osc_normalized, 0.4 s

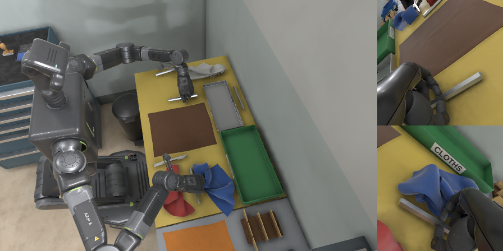R 446 -304 1, 0 0 -100, 100 -2 0, 1, tips 17 34 106, 18 57 108, 7 44 67, -10 42 60, -21 41 54. L 504 171 0, 0 0 -100, 4 100 0, 2, tips 18 -34 106, 18 -57 108, 6 -45 63, -10 -42 56, -22 -42 51. Base. Camera 407 -621 1037, 7 51 -86, 97 -23 -6

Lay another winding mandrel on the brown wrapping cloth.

[-0.002, 0.001, 0.088, 0.000, 0.000, 0.000, 1.00, 0.001, 0.017, -0.006, 0.005, -0.017, -0.008, 0.001, 0.003, -0.014, -0.003, 0.006, -0.015, -0.002, 0.003, -0.009, -0.002, -0.001, 0.090, 0.000, 0.000, 0.000, 1.00, 0.001, -0.006, -0.002, 0.001, 0.011, -0.005, 0.000, 0.000, 0.000, 0.002, -0.007, -0.001, 0.000, 0.000, 0.000, 0.000, 0.000, 0.000]
